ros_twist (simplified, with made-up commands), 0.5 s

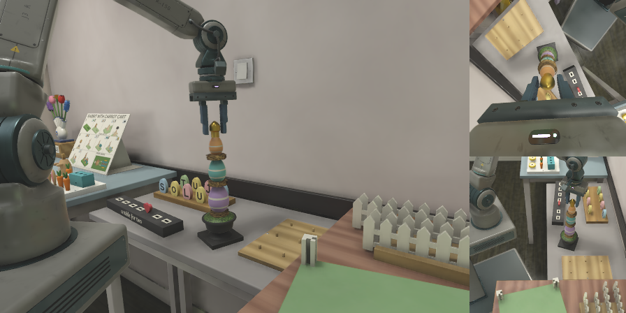R 423 -242 304, 0 0 -100, -56 83 0, 37. Base. Camera -323 -451 381, 96 20 -19, 20 -98 -4

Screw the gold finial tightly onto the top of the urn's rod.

twist: {linear: {x: 0.000, y: 0.000, z: 0.000}, angular: {x: -0.01, y: -0.01, z: 1.38}}
gripper: {position: 0.018}
cmd_vel: {linear: {x: 0.000, y: 0.000}, angular: {z: 0.000}}
